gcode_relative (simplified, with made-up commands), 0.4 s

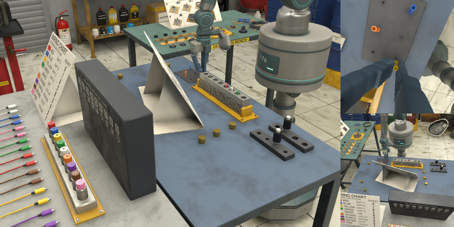R 461 -116 46, -1 0 -100, -100 0 1, 8. Base. Camera 1344 1219 726, -40 -77 -50, -88 48 -2

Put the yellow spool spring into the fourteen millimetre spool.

G91 G1 X9.6 Y43.0 Z33.0 A0.0 B0.0 C0.0 S0.0
